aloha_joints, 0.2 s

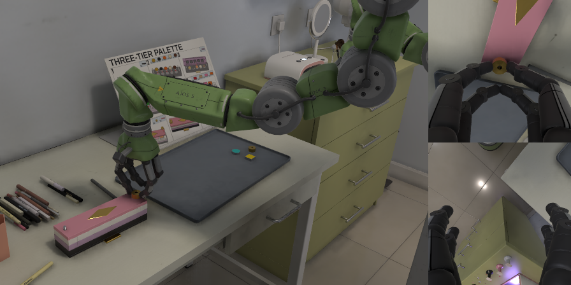R joints 10 -37 92 53 128 138 64, 436 -259 203, 0 0 -100, 60 80 0, 126, tips 18 -74 147, 18 74 147, -18 74 147, -18 -74 147. L joints 36 1 46 46 42 -116 -149, 461 453 73, 3 -6 -100, 88 47 0, 16, tips 19 16 147, 18 -17 147, -18 -6 143, -18 8 143. Torso joints 759. Base. Camera -418 964 695, 69 -57 -44, -61 -79 6
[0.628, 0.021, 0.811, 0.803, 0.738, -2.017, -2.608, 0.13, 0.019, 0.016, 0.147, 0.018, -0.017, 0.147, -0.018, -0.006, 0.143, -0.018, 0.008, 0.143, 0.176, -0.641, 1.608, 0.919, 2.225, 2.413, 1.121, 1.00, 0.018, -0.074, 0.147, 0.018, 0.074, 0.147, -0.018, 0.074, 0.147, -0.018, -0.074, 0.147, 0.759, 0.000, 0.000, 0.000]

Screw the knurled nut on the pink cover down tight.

[0.628, 0.025, 0.795, 0.828, 0.757, -2.058, -2.803, 0.01, 0.018, 0.008, 0.144, 0.019, -0.007, 0.144, -0.018, -0.007, 0.144, -0.018, 0.008, 0.143, 0.176, -0.646, 1.623, 0.909, 2.227, 2.412, 1.122, 1.00, 0.018, -0.074, 0.147, 0.018, 0.074, 0.147, -0.018, 0.074, 0.147, -0.018, -0.074, 0.147, 0.758, 0.000, 0.000, 0.000]
